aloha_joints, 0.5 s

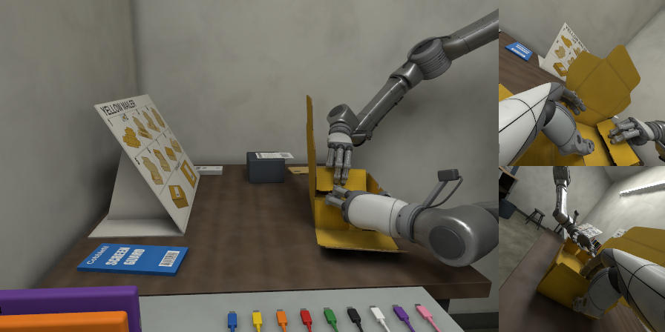R joints 53 40 -95 55 0 44 51, 659 -138 46, 11 38 -92, 8 92 39, 31, tips 15 29 133, 26 76 135, 7 77 135, -11 44 68. L joints 33 37 -74 76 55 25 78, 648 66 77, 4 -98 -17, -100 -4 -4, 58, tips 13 -14 135, 26 -87 136, 8 -89 135, -11 -43 71. Torso joints 857. Base. Camera 773 758 315, 14 -96 -26, -99 -15 1
[0.583, 0.639, -1.285, 1.324, 0.955, 0.436, 1.368, 0.56, 0.013, -0.014, 0.135, 0.026, -0.087, 0.136, 0.008, -0.089, 0.135, -0.011, -0.043, 0.071, 0.927, 0.705, -1.664, 0.958, -0.005, 0.765, 0.884, 0.30, 0.015, 0.029, 0.133, 0.026, 0.076, 0.135, 0.007, 0.077, 0.135, -0.011, 0.044, 0.068, 0.857, 0.000, 0.000, 0.000]

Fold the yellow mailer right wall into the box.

[0.585, 0.634, -1.295, 1.308, 0.956, 0.447, 1.377, 0.55, 0.013, -0.013, 0.135, 0.025, -0.087, 0.136, 0.006, -0.087, 0.136, -0.011, -0.043, 0.071, 0.927, 0.703, -1.665, 0.951, -0.004, 0.768, 0.885, 0.22, 0.015, 0.032, 0.132, 0.025, 0.073, 0.134, 0.007, 0.074, 0.134, -0.011, 0.045, 0.066, 0.856, 0.000, 0.000, 0.000]
